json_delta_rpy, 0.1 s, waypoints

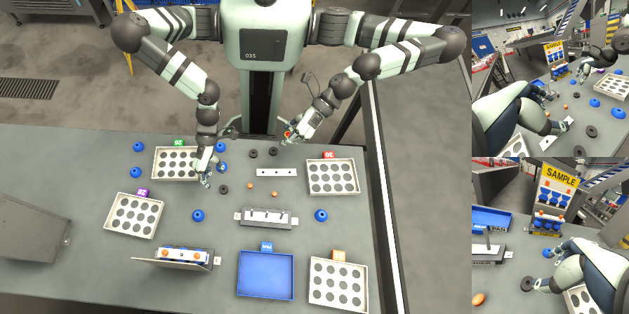R 527 -117 976, 28 38 -88, 82 -57 2, 33, tips 13 8 104, 13 70 105, 5 37 62, -8 34 55. L 404 86 1055, -2 -61 -79, -98 19 -12, 32, tips 13 -8 105, 13 -71 105, 5 -36 62, -8 -34 56. Base. Camera 828 13 1771, -43 -8 -90, -10 99 -4

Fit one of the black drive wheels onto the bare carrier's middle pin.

{"right": {"position": {"x": -0.2, "y": 5.4, "z": -25.9}, "rotation": {"roll": -2.3, "pitch": 1.9, "yaw": 3.0}, "thumb": {"thumb_x": -0.1, "thumb_y": 0.9, "thumb_z": 0.2}, "index": {"index_x": 0.3, "index_y": -1.2, "index_z": -0.2}, "middle": {"middle_x": 0.3, "middle_y": 0.4, "middle_z": -0.1}, "ring": {"ring_x": 0.1, "ring_y": -0.8, "ring_z": 0.6}}, "left": {"position": {"x": -6.6, "y": -1.9, "z": -28.1}, "rotation": {"roll": 4.1, "pitch": 0.5, "yaw": -4.0}, "grip": 0.41, "thumb": {"thumb_x": -0.2, "thumb_y": 0.2, "thumb_z": 0.0}, "index": {"index_x": -0.7, "index_y": 0.3, "index_z": 0.0}, "middle": {"middle_x": -0.1, "middle_y": -0.1, "middle_z": -0.9}, "ring": {"ring_x": 0.0, "ring_y": 0.0, "ring_z": -0.1}}, "base": {"forward": 0.1, "left": 0.0, "turn_left": 0.0}}
